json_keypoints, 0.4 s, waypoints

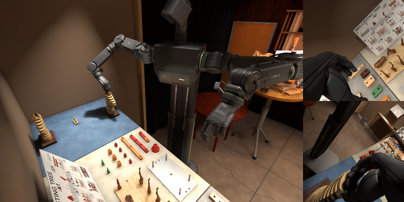R 146 -564 231, 1 -1 -100, -1 100 -1, 26, tips 12 20 104, 20 59 105, 5 59 105, -8 33 51, -18 33 46. L 502 299 420, 0 0 -100, -92 39 0, 53, tips 12 -7 105, 20 -72 105, 5 -72 105, -8 -33 55, -18 -33 50. Base. Camera 947 326 789, -74 -44 -51, -50 87 -2
{"right": {"points": [144.8, -562.7, 351.2, 145.8, -587.1, 231.5, 145.3, -541.2, 230.9], "thumb": [11.8, 20.4, 104.3], "index": [19.7, 58.6, 105.2], "middle": [4.6, 59.1, 104.7], "ring": [-8.1, 33.4, 50.9], "little": [-18.0, 33.4, 46.5]}, "left": {"points": [502.4, 298.8, 540.4, 468.9, 313.3, 420.4, 536.0, 284.9, 420.4], "thumb": [12.4, -6.7, 104.6], "index": [19.6, -72.0, 105.3], "middle": [4.9, -72.1, 105.2], "ring": [-8.5, -33.5, 55.3], "little": [-18.0, -32.9, 50.1]}, "base": [0.0, 0.0, 0.000]}

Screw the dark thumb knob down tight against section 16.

{"right": {"points": [147.8, -561.1, 348.6, 153.8, -580.4, 228.7, 141.0, -542.6, 228.6], "thumb": [12.5, 24.2, 104.4], "index": [19.9, 55.1, 105.4], "middle": [5.5, 60.2, 104.8], "ring": [-8.2, 33.7, 55.1], "little": [-17.3, 32.3, 49.9]}, "left": {"points": [502.5, 299.3, 540.4, 469.2, 313.6, 420.4, 536.0, 285.3, 420.4], "thumb": [12.5, -6.4, 104.6], "index": [19.6, -72.4, 105.3], "middle": [4.8, -72.2, 105.2], "ring": [-8.5, -33.5, 55.6], "little": [-17.5, -32.9, 49.3]}}
